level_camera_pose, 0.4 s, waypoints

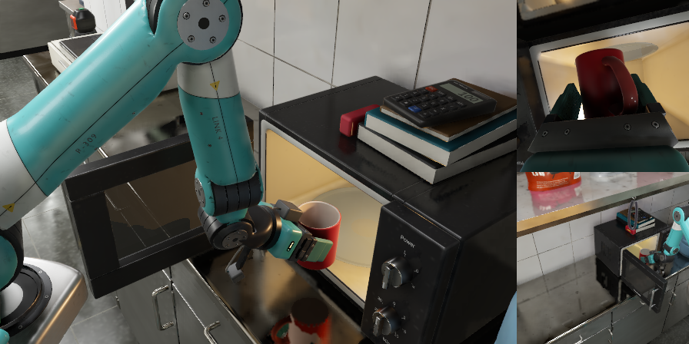R 82 552 656, 69 56 47, -56 0 83, 77. Camera 682, 0 54 84, 100 0 0
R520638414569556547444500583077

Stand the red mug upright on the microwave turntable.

R539640422569555547444500583066
